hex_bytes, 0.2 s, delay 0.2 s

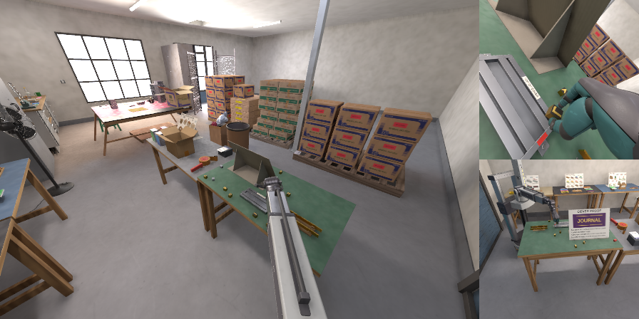R 199 721 748, 0 100 0, 41 0 91, 1, tips 16 30 122, 17 60 122, 7 32 70, -8 29 64, -17 30 57. Base. Camera 786, 0 51 86, 100 0 0

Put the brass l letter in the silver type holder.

8087FE800800800800FFF8008008008008008008008008008008008008008008009C59E5734
